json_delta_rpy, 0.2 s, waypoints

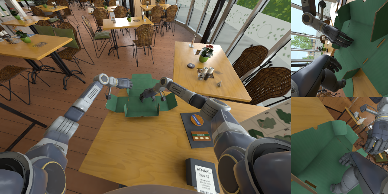R 573 -46 17, 13 1 -99, 0 100 1, 73, tips 15 2 124, 20 90 125, 4 90 125, -12 91 122, -27 93 108. L 656 122 95, 57 0 -82, 0 100 0, 33, tips 15 -23 125, 21 -71 125, 4 -71 125, -12 -72 122, -27 -73 109. Base. Head -3 52. Camera 103 -3 657, 62 -3 -78, -5 -100 0

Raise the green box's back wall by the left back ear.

{"right": {"position": {"x": -2.1, "y": -2.2, "z": -20.6}, "rotation": {"roll": -0.4, "pitch": 0.3, "yaw": 0.5}, "grip": 0.74, "thumb": {"thumb_x": -0.4, "thumb_y": 2.3, "thumb_z": 0.4}, "index": {"index_x": 1.3, "index_y": 0.3, "index_z": 1.3}, "middle": {"middle_x": 0.0, "middle_y": -0.6, "middle_z": -0.5}, "little": {"little_x": -0.2, "little_y": 0.7, "little_z": -0.6}}, "left": {"position": {"x": 15.3, "y": -0.6, "z": -19.3}, "rotation": {"roll": -0.3, "pitch": 0.1, "yaw": 0.0}, "thumb": {"thumb_x": 0.0, "thumb_y": -0.1, "thumb_z": 0.0}, "index": {"index_x": 0.0, "index_y": 0.4, "index_z": 0.4}, "middle": {"middle_x": 0.0, "middle_y": 0.1, "middle_z": 0.0}, "ring": {"ring_x": 0.0, "ring_y": -0.1, "ring_z": 0.0}, "little": {"little_x": -0.6, "little_y": 0.6, "little_z": 0.0}}, "base": {"forward": 0.0, "left": 0.1, "turn_left": 0.0}, "head": {"pan": 0.1, "tilt": 0.0}}
